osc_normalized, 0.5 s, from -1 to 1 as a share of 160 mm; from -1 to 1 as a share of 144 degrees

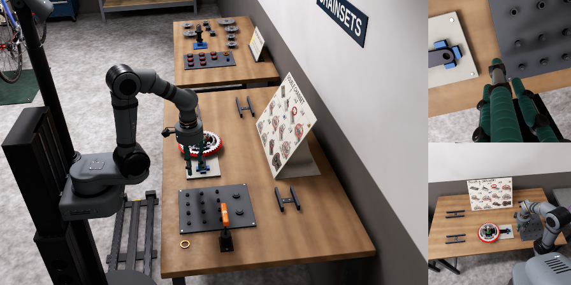R 421 77 103, 0 1 -100, 51 -86 -1, 38. Base. Camera 455 -1169 1070, 3 82 -57, 100 -8 -5

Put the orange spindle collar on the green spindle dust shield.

[-0.106, -0.796, -0.145, -0.002, -0.001, -0.003, 0.41, 0.000, 0.000, 0.000]
